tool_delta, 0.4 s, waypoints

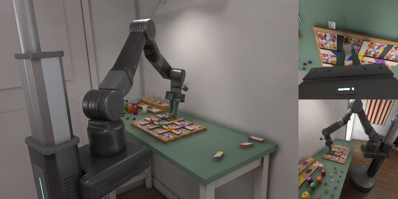R 115 419 1340, -18 98 -7, 72 9 -69, 21. Base. Camera 478, -1 24 97, 100 6 0

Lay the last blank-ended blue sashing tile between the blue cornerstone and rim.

R520468506507503527479 B500500500
